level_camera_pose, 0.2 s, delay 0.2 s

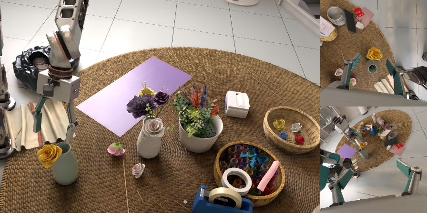R -610 610 381, 75 60 29, 19 23 -95, 144. L -230 723 638, -13 94 -32, -95 -3 30, 90. Camera 1049, 8 67 73, 99 -11 0
R348653345575560529519523405144 L442681409487594468405497530090

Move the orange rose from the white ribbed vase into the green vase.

L443659411486587452405501531090
